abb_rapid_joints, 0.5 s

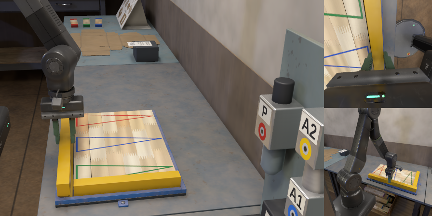R joints 17 33 115 0 32 72, 368 -164 60, 0 0 -100, -100 -1 0, 30. Torso joints 500. Base. Camera 444 -1220 619, 17 90 -41, 98 -17 2
MoveAbsJ [17.2,33.5,114.9,-0.3,31.7,72.4], vmax, fine, tool0;
g_MoveTo 29.6;
Set_torso [500.5];
Set_base [0.0,0.0,0.0];

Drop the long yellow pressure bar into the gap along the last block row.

MoveAbsJ [16.7,34.5,113.8,-0.2,31.8,72.9], vmax, fine, tool0;
g_MoveTo 19.5;
Set_base [0.0,0.1,0.0];
